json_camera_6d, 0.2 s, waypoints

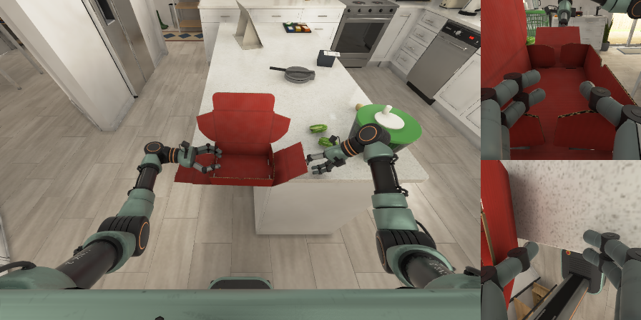R 281 29 713, -54 43 72, 84 31 44, 50, tips 0 -34 145, 12 33 147, -12 33 147. L -90 -1 696, 99 10 9, -3 83 -56, 41, tips 0 30 145, 12 -31 146, -12 -25 146. Base. Head 0 52. Camera 631, 0 -62 -79
{"right": {"position": [0.281, 0.029, 0.713], "rotation": [0.037, -0.848, 0.529, 0.839, 0.315, 0.444], "gripper": 0.050, "thumb": [0.000, -0.034, 0.145], "index": [0.012, 0.033, 0.147], "middle": [-0.012, 0.033, 0.147]}, "left": {"position": [-0.090, -0.001, 0.696], "rotation": [0.130, -0.553, -0.823, -0.030, 0.828, -0.560], "gripper": 0.041, "thumb": [0.000, 0.030, 0.145], "index": [0.012, -0.031, 0.146], "middle": [-0.012, -0.025, 0.146]}, "base": [0.000, 0.000, 0.000], "head": [-0.001, 0.906]}

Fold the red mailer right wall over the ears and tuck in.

{"right": {"position": [0.267, 0.024, 0.711], "rotation": [0.040, -0.846, 0.531, 0.824, 0.329, 0.462], "gripper": 0.050, "thumb": [0.000, -0.034, 0.145], "index": [0.012, 0.033, 0.147], "middle": [-0.012, 0.034, 0.147]}, "left": {"position": [-0.091, 0.003, 0.701], "rotation": [0.125, -0.561, -0.818, -0.029, 0.822, -0.568], "gripper": 0.047, "thumb": [0.000, 0.032, 0.146], "index": [0.012, -0.031, 0.146], "middle": [-0.012, -0.031, 0.147]}, "base": [0.000, 0.000, 0.000], "head": [-0.001, 0.906]}
